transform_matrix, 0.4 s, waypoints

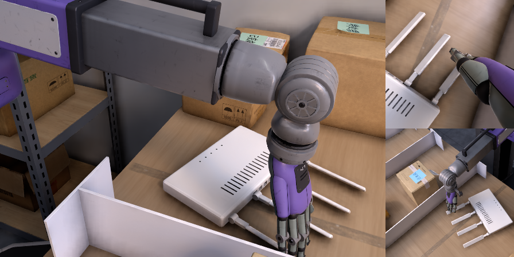R 103 -601 83, 19 64 -74, -22 -71 -67, 26, tips 55 104 74, 26 140 93, 4 150 96, -18 141 93, -40 121 80. Camera -364 -686 528, 76 33 -56, 40 -91 1
matrix: 0.958 -0.215 0.191 0.103 -0.288 -0.713 0.639 -0.601 -0.001 -0.667 -0.745 0.083; gripper: 0.026; thumb: 0.055 0.104 0.074; index: 0.026 0.140 0.093; middle: 0.004 0.150 0.096; ring: -0.018 0.141 0.093; little: -0.040 0.121 0.080

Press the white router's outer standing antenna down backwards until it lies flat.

matrix: 0.957 -0.215 0.193 0.105 -0.289 -0.710 0.642 -0.596 -0.001 -0.670 -0.742 0.102; middle: 0.004 0.151 0.097
